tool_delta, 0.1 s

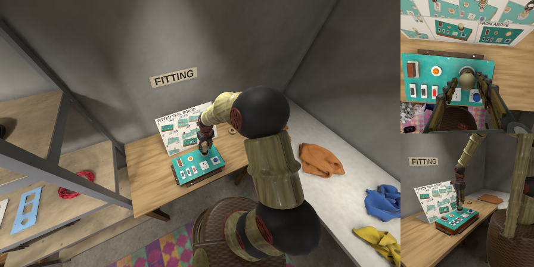R 32 781 462, 0 100 0, 85 0 53, 53. Base. Camera 914, 0 80 60, 100 0 0

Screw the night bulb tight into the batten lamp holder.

R500500501500500477500 B500500500
